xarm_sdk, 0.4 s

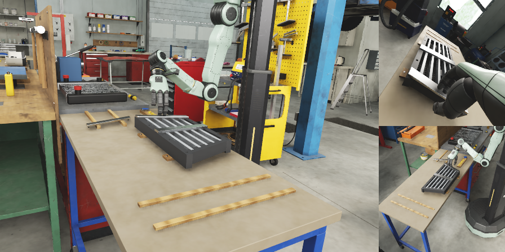R 352 325 83, -1 5 -100, -17 98 5, 35, tips 19 28 149, 31 82 149, 8 82 149, -13 48 79. Base. Camera 206 1646 398, 1 -96 -28, -100 -3 5
arm.set_servo_cartesian([351.6, 325.5, 83.2, 177.3, 0.0, -170.0])
arm.set_gripper_position(259)
arm.move_thumb(19.3, 28.1, 148.9)
arm.move_index(30.6, 82.4, 148.6)
arm.move_middle(7.9, 82.0, 148.6)
arm.move_ring(-13.2, 48.5, 79.4)
base.move(0.0, 0.0, 0.0)

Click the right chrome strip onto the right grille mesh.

arm.set_servo_cartesian([355.7, 327.7, 93.1, 179.2, 0.5, -169.6])
arm.set_gripper_position(352)
arm.move_thumb(19.2, 25.6, 148.9)
arm.move_index(30.5, 92.1, 151.8)
arm.move_middle(8.9, 92.8, 151.5)
arm.move_ring(-13.2, 48.3, 79.3)
